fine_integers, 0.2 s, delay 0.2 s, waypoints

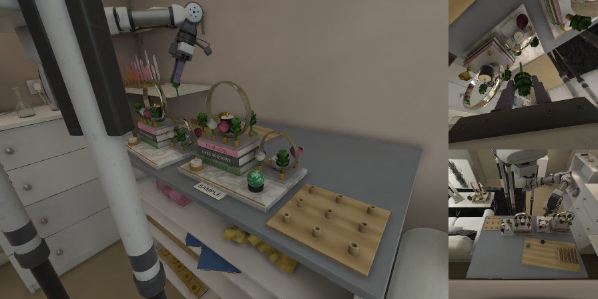R 637 -13 281, -27 32 -91, -79 -62 1, 35. Base. Camera -133 -405 351, 88 26 -39, 25 -96 -7
63666,-1334,28142,-26108,12717,5809,3523,0,0,0

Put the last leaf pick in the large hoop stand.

71102,5787,25142,-26066,12687,5759,3258,21,42,4
